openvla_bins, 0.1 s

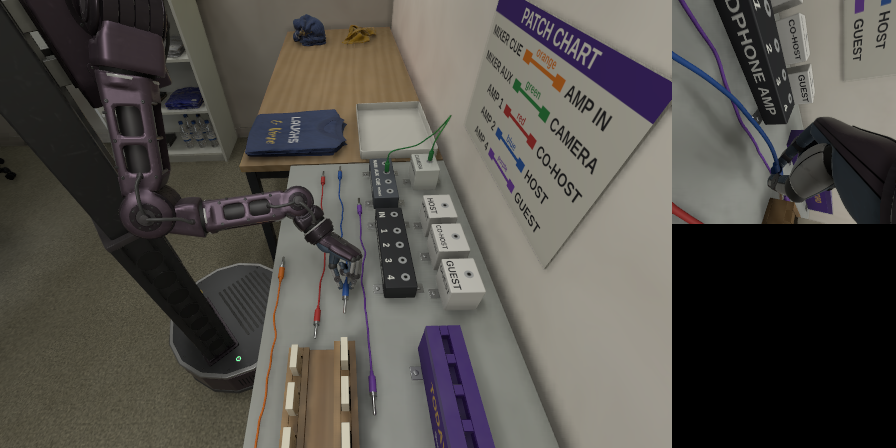R 23 128 665, 3 98 17, 99 -1 -11, 3, tips 13 27 104, 13 47 105, 6 37 57, -8 34 52, -17 33 46. Base. Camera 630, -4 -69 -72

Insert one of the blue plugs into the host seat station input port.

135 118 127 141 134 128 0 128 128 128 128 128 128 128 128 127 128 128 127 128 128 127 128 128 128
